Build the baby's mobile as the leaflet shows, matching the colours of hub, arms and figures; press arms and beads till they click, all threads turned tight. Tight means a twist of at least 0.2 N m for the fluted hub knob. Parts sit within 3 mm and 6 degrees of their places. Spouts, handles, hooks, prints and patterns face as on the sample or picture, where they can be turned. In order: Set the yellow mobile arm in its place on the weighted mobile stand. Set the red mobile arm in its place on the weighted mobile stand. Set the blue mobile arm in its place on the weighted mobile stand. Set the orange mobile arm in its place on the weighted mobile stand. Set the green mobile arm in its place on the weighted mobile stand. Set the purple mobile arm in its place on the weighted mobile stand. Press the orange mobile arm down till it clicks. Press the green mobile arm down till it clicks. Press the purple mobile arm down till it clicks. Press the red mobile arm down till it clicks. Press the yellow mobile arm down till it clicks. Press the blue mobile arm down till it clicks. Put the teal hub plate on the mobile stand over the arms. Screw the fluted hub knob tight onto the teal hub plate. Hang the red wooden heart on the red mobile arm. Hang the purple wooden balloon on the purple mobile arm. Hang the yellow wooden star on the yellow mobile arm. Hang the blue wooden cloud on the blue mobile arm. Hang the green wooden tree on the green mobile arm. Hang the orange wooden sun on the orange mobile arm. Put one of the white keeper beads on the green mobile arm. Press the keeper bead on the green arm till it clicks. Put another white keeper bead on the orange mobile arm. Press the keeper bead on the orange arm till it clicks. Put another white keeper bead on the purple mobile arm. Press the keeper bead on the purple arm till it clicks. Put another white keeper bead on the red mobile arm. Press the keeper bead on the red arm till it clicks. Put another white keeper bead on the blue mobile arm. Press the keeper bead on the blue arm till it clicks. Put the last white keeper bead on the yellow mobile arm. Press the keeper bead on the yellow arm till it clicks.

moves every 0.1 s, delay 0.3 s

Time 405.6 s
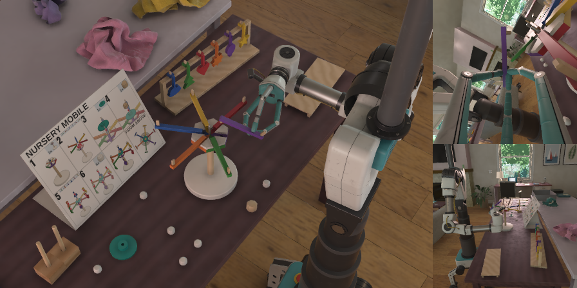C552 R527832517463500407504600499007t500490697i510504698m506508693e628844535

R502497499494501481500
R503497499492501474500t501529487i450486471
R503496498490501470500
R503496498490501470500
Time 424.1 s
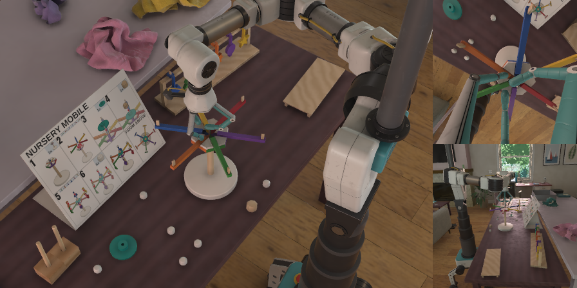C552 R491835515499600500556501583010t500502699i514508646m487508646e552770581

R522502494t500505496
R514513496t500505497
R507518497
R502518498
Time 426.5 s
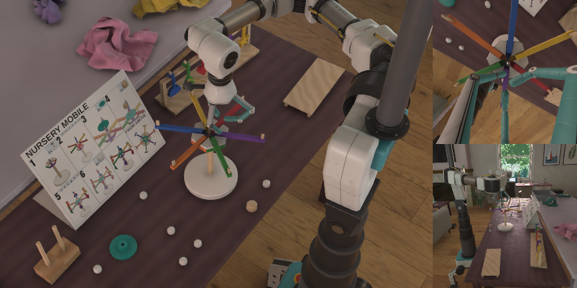C552 R504833520500600500556500583009t500499701i514508646m487508646e561769586

R502517501
Rt500497502
R503515503t500493505
hold
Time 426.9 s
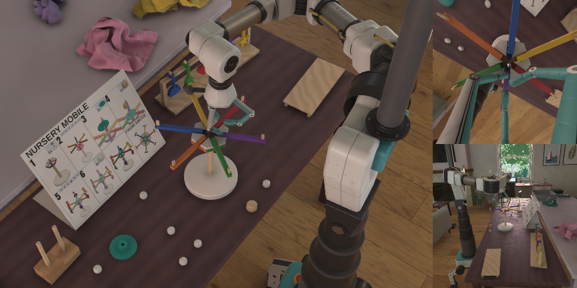C552 R504836519499600500556501583011t500505696i514508646m487508646e562770587

Rt500492506
Rt500491507
R504512504t500490507
R503506504t500491506
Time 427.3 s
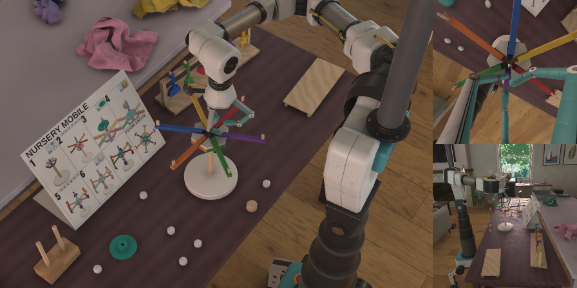C552 R504836519499600500556501583012t500505696i514508646m487508646e562771587

R503500503t500489506
R502492502t500490505
R500487506t500491504
R495485515
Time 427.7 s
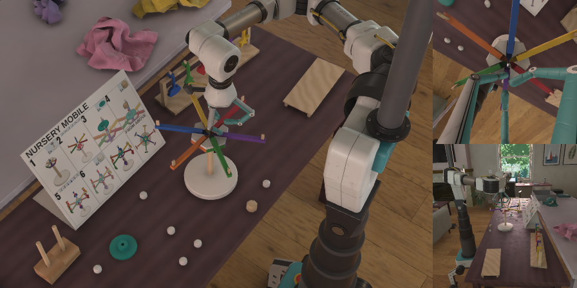C552 R504835520499600500556501583010t500502699i514508646m487508646e563770587

R493490519t500503498
R493503518t500506497
R495513511t500506497
R498518505
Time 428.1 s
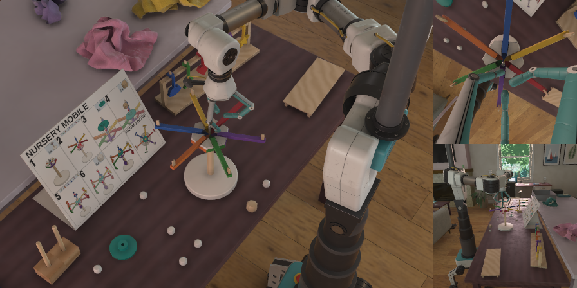C552 R504832522500600500556500583013t500493703i514508646m487508646e563769587

R499517500
R500516499
R500517501
R501517502t500497502
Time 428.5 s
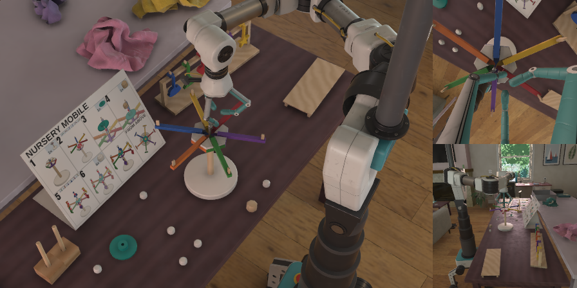C552 R502835527500600499556501583009t500501699i514508646m487508646e566770588

Rt500496503
Rt500493505
Rt500492506
Rt500491507
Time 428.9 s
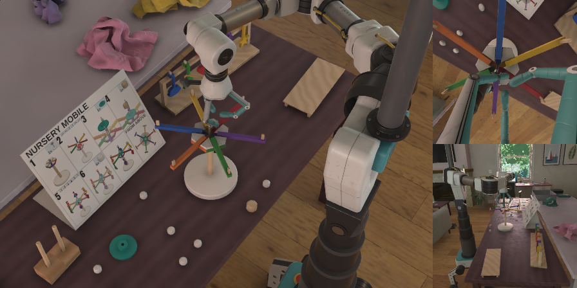C552 R501836526499600500556501583012t500506696i514508646m487508646e565770588

R503514505t500490507
R503509504t500491506
R503503504t500489506
R502496503t500489506
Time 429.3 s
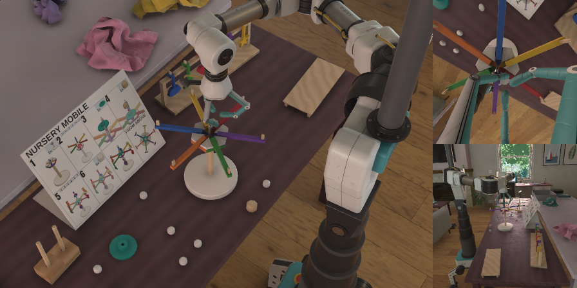C552 R501835526499600500556501583012t500506697i514508646m487508646e566770588

R500489502t500489505
R489486502
R479486501t500497501e486490494
R477496501t500506497
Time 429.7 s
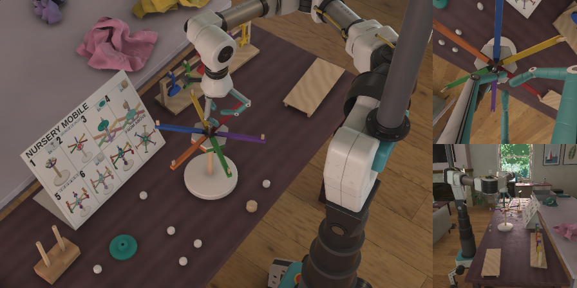C552 R502835527500600500556500583008t500500700i514508646m487508646e566770589

R482508500t500507496
R491516500t500506497
R497518499
R500516498
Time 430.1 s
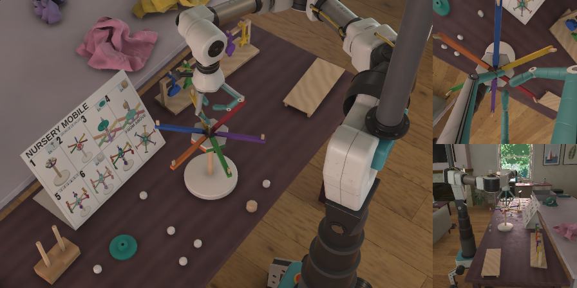C552 R497831529500600500556500583012t500494703i514508646m487508646e562767587

R501517500
R501517501
hold
Rt500496503
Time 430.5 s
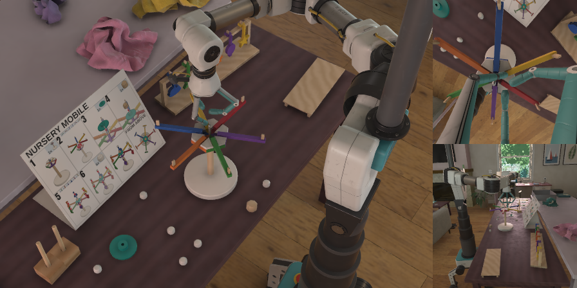C552 R494835528499600500556501583010t500503698i514508646m487508646e561769586

Rt500493505
R503515504t500492505
Rt500491506
R503512504t500490506
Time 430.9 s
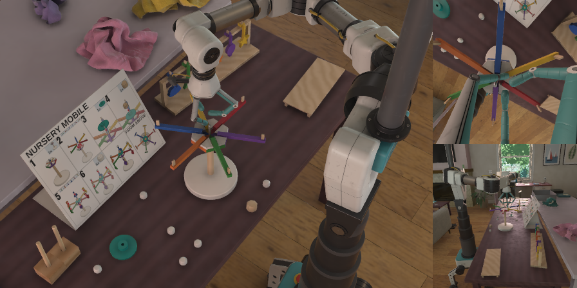C552 R493836528499600500556501583012t500505696i514508646m487508646e561770586

R503506504t500492505
R503499503t500491506
R502492502t500490506
R497487496
R489485485
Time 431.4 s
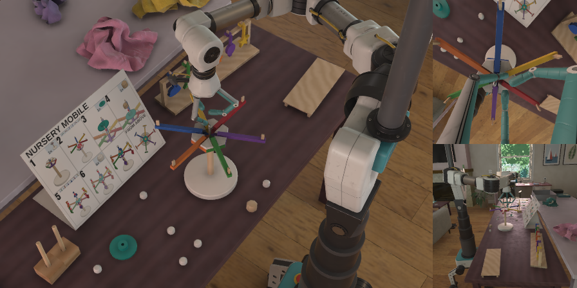C552 R494835528499600500556501583010t500503698i514508646m487508646e561769586

R485490479t500502498
R487502480t500506497
R492513487t500506497
R497518493
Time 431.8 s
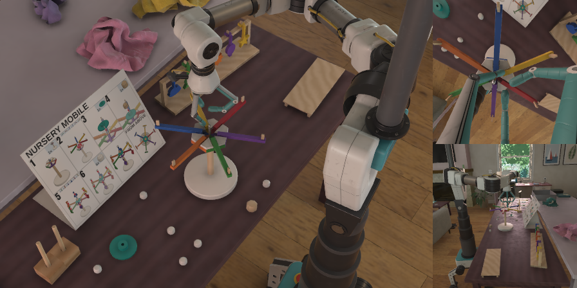C552 R493832528500600500556500583013t500493704i514508646m487508646e560768586

R499517497t500501499
R501517499
R501518501
hold
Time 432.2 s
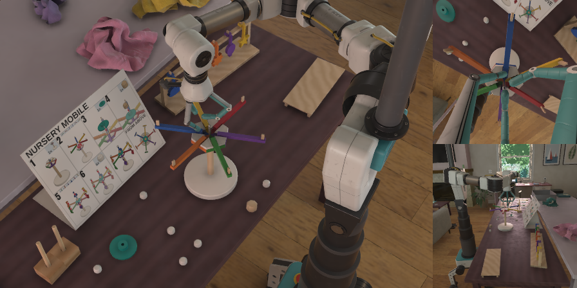C552 R489834523500600500556500583009t500499700i514508646m487508646e554769582

Rt500496503
Rt500492505
Rt500491506
Rt500490506
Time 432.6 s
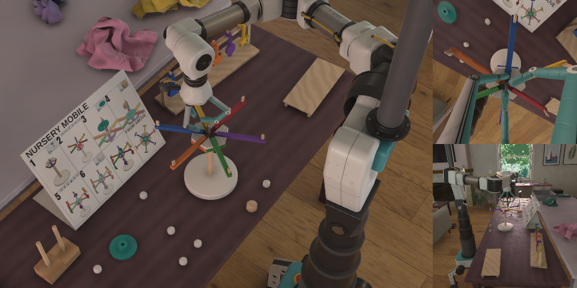C552 R488836522499600500556501583012t500505696i514508646m487508646e554770582

Rt500490506
R503510503t500491505
R503505503t500491506
R503499503t500491506
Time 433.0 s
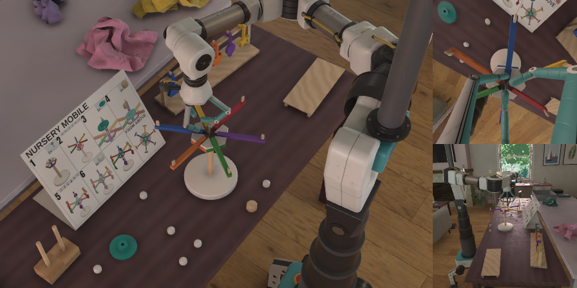C552 R488836522499600500556501583012t500505696i514508646m487508646e554770582

R502492502t500490506
R502484500t500490505
R501474498
R501466497t500502498
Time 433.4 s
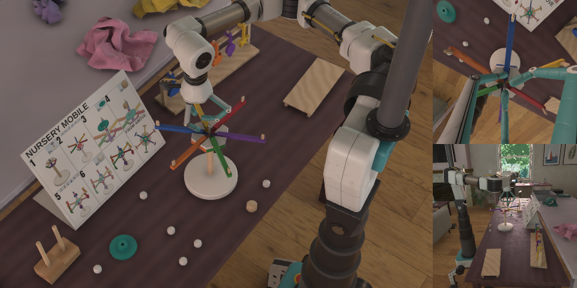C552 R489835523499600500556501583009t500502699i514508646m487508646e554770582

R501464497t500507496
R501470498
R500478499t500504498
R500487499
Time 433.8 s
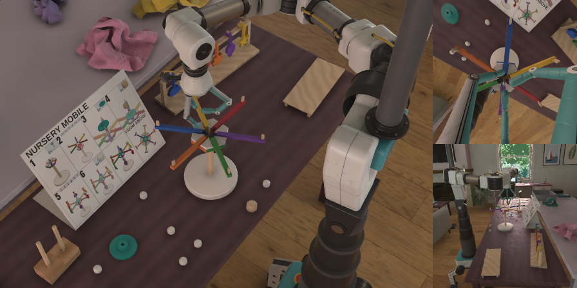C552 R489827523500600500556500583012t500495702i514508646m487508646e554766583

hold
hold
R501499498
hold
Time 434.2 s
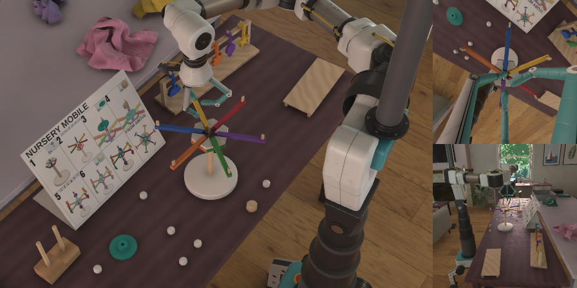C552 R489820523500600500556500583008t500500700i514508646m487508646e553762582

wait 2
Rt500499501i500500501m500500501
Rt500486504i505503515m495503515
Rt500455508i524514540m475514540
Rt500429504i551530549m448530549
Rt500426495i560535533m440534533
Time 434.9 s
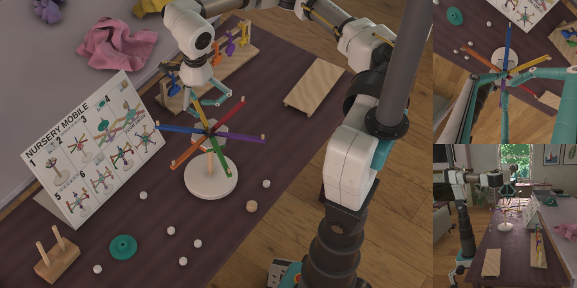C552 R489819523500600500556500583009t500499700i514508647m486508647e553762582

Rt500450492i540523512m460523512
Rt500477494i518510501m482510501
hold
Rm499501500
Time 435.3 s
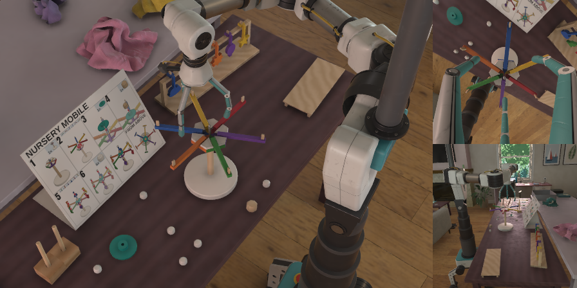C552 R489819523500600500556500583158t500416703i575543700m426543700e553762582

R500499497t500503500i497499500m503499500
R496499492t500508500i492496500m508496500
R490499485t500512500i490494500m510494500
R482499474t500511500i491494500m509494500
R475498464t500511500i491495500m509494500
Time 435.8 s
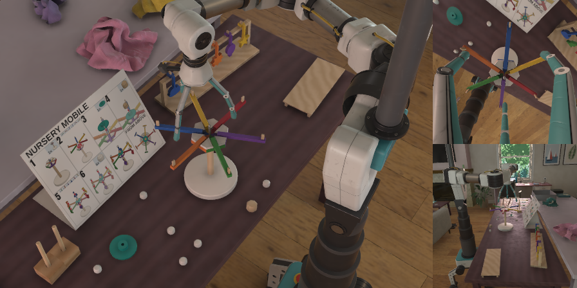C552 R489819523500600500556500583175t500404700i583548700m417548700e553762582

R468498454t500511500i491495500m509494500
R463498447t500511500i491495500m509495500
R461498443t500511500i491495500m510495500
R460498442t500511500i491495500m510495500
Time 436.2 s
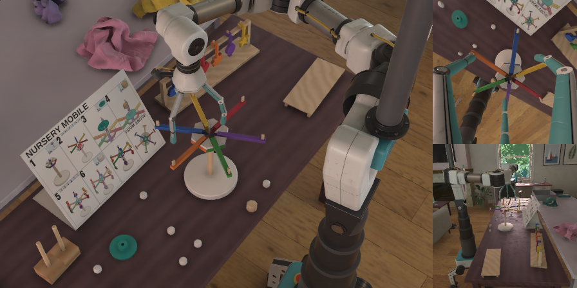C552 R484819516500600500556500583148t500420700i570540700m430540700e546762577

R460497442t500511500i491495500m510495500
R460498443t500511500i491495500m510494500
R461498443t500511500i491494500m510494500
R462498444t500512500i491494500m510494500
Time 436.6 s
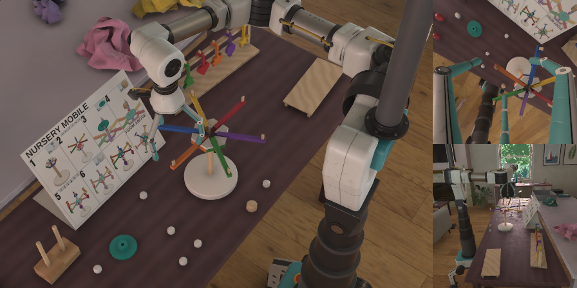C552 R471819498501600500556500583120t500435700i558534700m443533700e530761562

R465498448t500512500i490494500m510494500
R469498455t500512500i490494500m510494500
R476498466t500512500i490494500m510494500
R484498476t500511500i489494500m511494500
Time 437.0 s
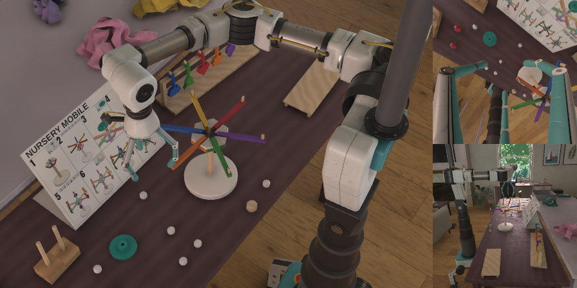C552 R457819480501600500556499583091t500450700i547527700m455526700e517758543

R492499486t500505500i490495500m505497500
R497499493t500503500i495497500m505497500
Rt500504499i497498499m504498499
Rt500510498i491495497m512493497
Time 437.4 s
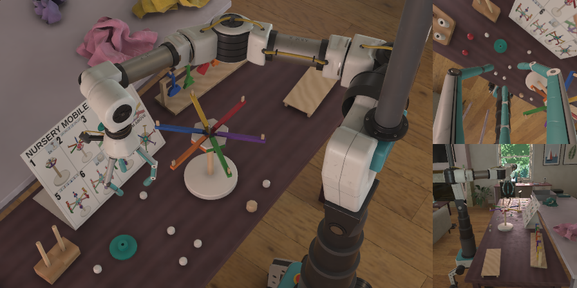C552 R447818467501600500556499583061t500465700i534519700m468519700e511756528

Rt500500499i499500500m500499500
Rt500497501i501501501m497501501
Rt500495501
hold
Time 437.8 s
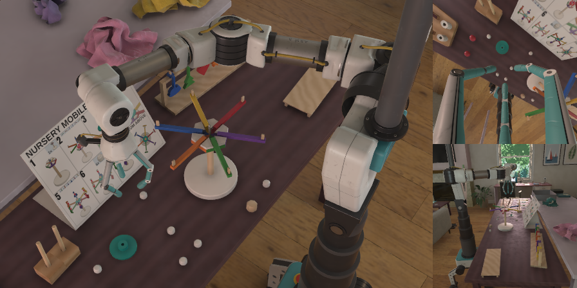C552 R446818465500600500556500583045t500472699i526515699m476514699e511756526

hold
hold
B503503500
B512510500
R500500499 B521518500
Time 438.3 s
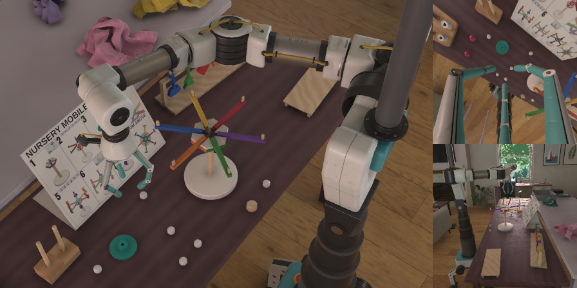C552 R446818465500600500556500583049t500469699i527516700m473515700e511756526

B524521500
R497502495501500499500 B517516500
hold
hold
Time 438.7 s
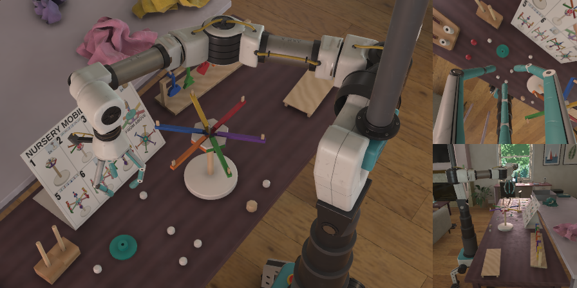C552 R441818466499600500556501583049t500469699i527516700m473515700e505756525

hold
hold
hold
R500499498
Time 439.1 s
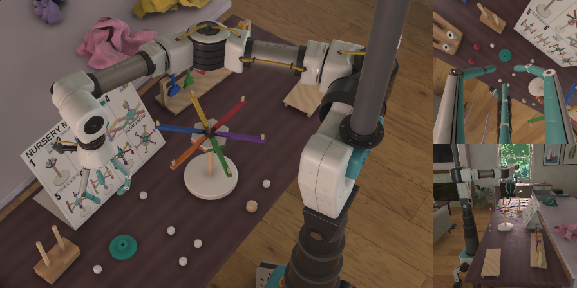C552 R434818462500600501556499583049t500469699i527516700m473515700e499756524

hold
hold
hold
hold
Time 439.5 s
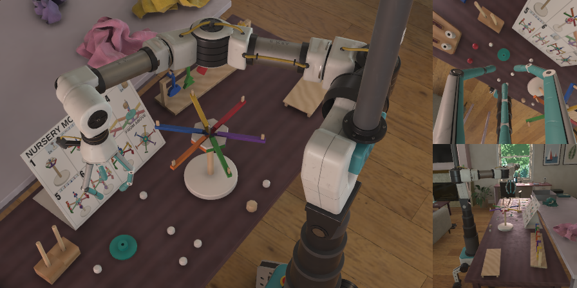C552 R435818464500600500556500583049t500469699i527516700m473515700e499756524

hold
R501507499
R501516499
R500531499
R500543499
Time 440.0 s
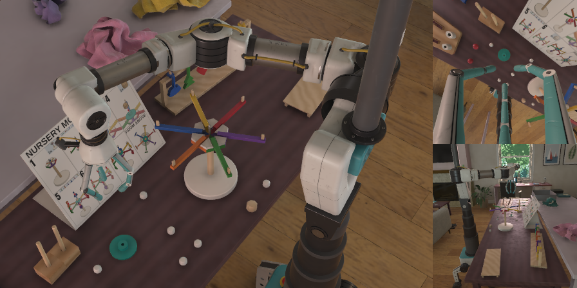C552 R435818463500600500556500583049t500469699i527516700m473515700e499756524

R500554499
R500562499
R500566499
R500568499
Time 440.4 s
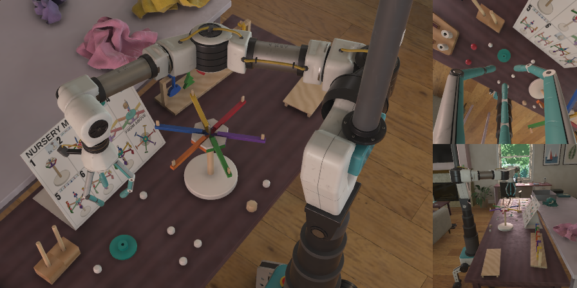C552 R435827463500600500556499583049t500469699i527516700m473515700e499761524

R500568498
R500567498
R500561499
R500553499
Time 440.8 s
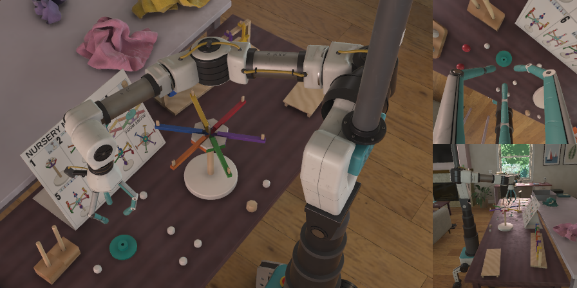C552 R434846463501600500556499583049t500469699i527516700m473515700e500772523

R501540500
R501528499
R501515499
hold
